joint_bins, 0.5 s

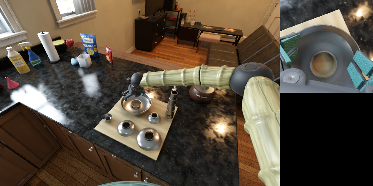R joints 96 3 67 86 76 49 50, 777 287 84, 33 29 -90, 66 -75 0, 112. Torso joints 799. Base. Head 18 42. Camera 130 26 740, 70 23 -67, 31 -95 0

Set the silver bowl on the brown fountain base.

131 137 126 143 123 128 136 255 128 128 128 128 128 128
